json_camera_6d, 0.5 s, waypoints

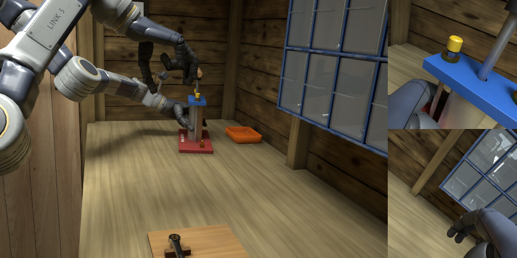R -47 -92 693, 18 93 34, 93 -27 24, 55, tips 15 12 124, 24 82 126, 6 81 125, -10 40 66, -21 39 60. L 8 -9 1200, 61 74 -28, -58 18 -79, 48, tips 15 -16 124, 22 -86 127, 6 -73 126, -10 -43 56, -22 -42 51. Base. Camera 377, 5 -96 -27
{"right": {"position": [-0.047, -0.092, 0.693], "rotation": [-0.313, -0.271, 0.910, 0.933, -0.265, 0.242], "gripper": 0.055, "thumb": [0.015, 0.012, 0.124], "index": [0.024, 0.082, 0.126], "middle": [0.006, 0.081, 0.125], "ring": [-0.010, 0.040, 0.066], "little": [-0.021, 0.039, 0.060]}, "left": {"position": [0.008, -0.009, 1.200], "rotation": [0.535, -0.650, -0.541, -0.582, 0.181, -0.793], "gripper": 0.048, "thumb": [0.015, -0.016, 0.124], "index": [0.022, -0.086, 0.127], "middle": [0.006, -0.073, 0.126], "ring": [-0.010, -0.043, 0.056], "little": [-0.022, -0.042, 0.051]}, "base": [0.000, 0.000, 0.000]}

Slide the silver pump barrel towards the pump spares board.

{"right": {"position": [-0.047, -0.091, 0.691], "rotation": [-0.313, -0.273, 0.910, 0.933, -0.266, 0.241], "gripper": 0.055, "thumb": [0.015, 0.011, 0.124], "index": [0.024, 0.082, 0.126], "middle": [0.006, 0.081, 0.125], "ring": [-0.010, 0.041, 0.066], "little": [-0.021, 0.039, 0.060]}, "left": {"position": [0.022, 0.013, 1.125], "rotation": [0.532, -0.644, -0.549, -0.589, 0.184, -0.787], "gripper": 0.033, "thumb": [0.018, -0.053, 0.113], "index": [0.022, -0.077, 0.128], "middle": [0.005, -0.049, 0.117], "ring": [-0.010, -0.043, 0.056], "little": [-0.022, -0.042, 0.051]}, "base": [0.000, 0.000, 0.000]}
